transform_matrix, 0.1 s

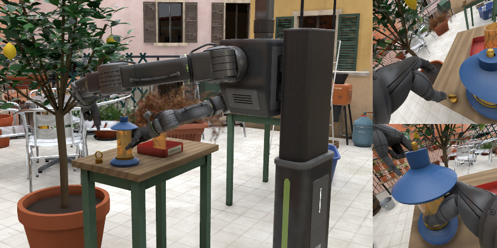R 566 159 72, 26 73 -63, 94 -34 0, 52, tips 13 7 105, 18 71 105, 4 72 105, -10 70 102, -24 69 92. L 653 218 152, -4 -22 -97, -82 57 -9, 52, tips 12 -7 105, 20 -72 106, 5 -72 105, -8 -33 56, -18 -33 49. Base. Camera -669 1188 448, 65 -74 -18, -75 -66 0
right matrix: 0.216 0.940 0.265 0.566 0.595 -0.341 0.727 0.159 0.774 0.001 -0.633 0.072; gripper: 0.052; thumb: 0.013 0.007 0.105; index: 0.018 0.071 0.105; middle: 0.004 0.072 0.105; ring: -0.010 0.070 0.102; little: -0.024 0.069 0.092
left matrix: -0.574 -0.818 -0.043 0.653 -0.792 0.568 -0.222 0.218 0.206 -0.093 -0.974 0.152; gripper: 0.052; thumb: 0.012 -0.007 0.105; index: 0.020 -0.072 0.106; middle: 0.005 -0.072 0.105; ring: -0.008 -0.033 0.056; little: -0.018 -0.033 0.049
base: 0.000 0.000 0.000

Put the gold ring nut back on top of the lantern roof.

right matrix: 0.218 0.940 0.264 0.567 0.595 -0.342 0.727 0.159 0.773 -0.001 -0.634 0.070; gripper: 0.037; thumb: 0.010 0.022 0.103; index: 0.017 0.062 0.105; middle: 0.003 0.068 0.104; ring: -0.010 0.068 0.102; little: -0.023 0.070 0.092
left matrix: -0.704 -0.710 -0.035 0.654 -0.703 0.702 -0.115 0.219 0.106 -0.056 -0.993 0.121; index: 0.020 -0.072 0.105; little: -0.017 -0.033 0.049
